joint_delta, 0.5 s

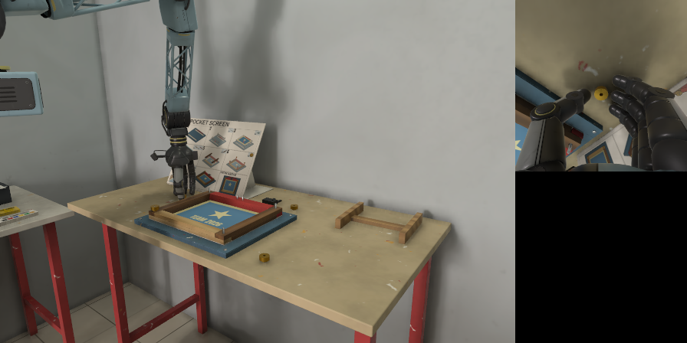R joints -12 68 26 102 113 -27 -155, 581 335 27, 0 -1 -100, 48 87 0, 35, tips 0 -30 176, 30 27 178, 0 28 178, -30 27 178. Torso joints 777. Camera 168 -948 433, 48 84 -25, 86 -50 -2

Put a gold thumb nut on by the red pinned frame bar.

R499504499498496502503498t500503500i500499500m500498500r500499500
